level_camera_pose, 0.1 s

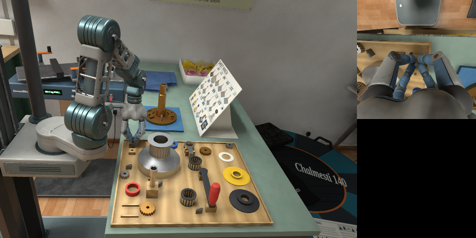R -126 660 952, 1 99 -17, 64 12 76, 15, tips 0 -17 157, 16 0 157, 0 17 157, -16 0 157. Base. Camera 1550, 5 50 87, 99 -10 0
R468665488501599483564512576015t500500500i500500500m500500500r500500500 B500500500

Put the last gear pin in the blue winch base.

R468665488501599483564512576008t500504500i495500500m500496500r505500500
